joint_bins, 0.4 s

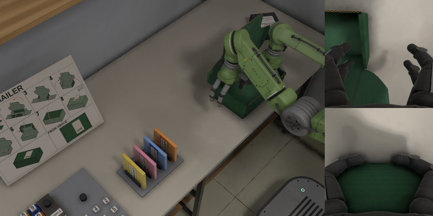R joints -9 5 33 57 40 -116 -134, 529 -124 0, 0 1 -100, -100 -3 0, 48, tips 19 -32 131, 18 32 131, -18 33 130, -18 -32 130. L joints -4 -3 58 58 62 -149 -23, 522 167 140, 0 0 -100, -2 100 0, 105, tips 19 61 147, 18 -60 147, -18 -60 147, -18 61 147. Torso joints 751. Base. Camera 23 961 1237, 44 -41 -80, -68 -73 0

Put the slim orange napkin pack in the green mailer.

128 132 119 135 129 126 129 98 128 128 128 128 128 128 128 128 128 128 128 128 147 126 148 110 127 129 108 161 128 122 127 128 139 128 128 140 128 128 117 128 129 128 128 128
